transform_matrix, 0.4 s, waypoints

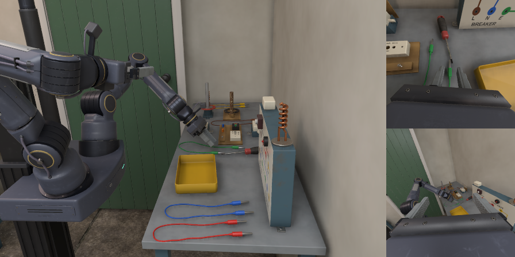R 329 -203 486, 32 94 -13, 94 -33 -12, 110. L 505 301 60, 67 -13 -73, -19 -98 0, 30. Base. Camera 573 -1003 625, -11 93 -36, 99 9 -5
right matrix: 0.152 0.935 0.320 0.329 0.083 -0.335 0.939 -0.203 0.985 -0.116 -0.128 0.486; gripper: 0.110
left matrix: 0.721 -0.189 0.666 0.505 -0.138 -0.982 -0.129 0.301 0.679 0.001 -0.734 0.060; gripper: 0.030
base: 0.000 0.000 0.000

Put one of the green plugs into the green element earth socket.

right matrix: 0.151 0.935 0.320 0.329 0.083 -0.335 0.939 -0.203 0.985 -0.115 -0.128 0.486
left matrix: 0.723 -0.140 0.676 0.511 -0.104 -0.990 -0.094 0.299 0.683 -0.002 -0.731 0.018; gripper: 0.025
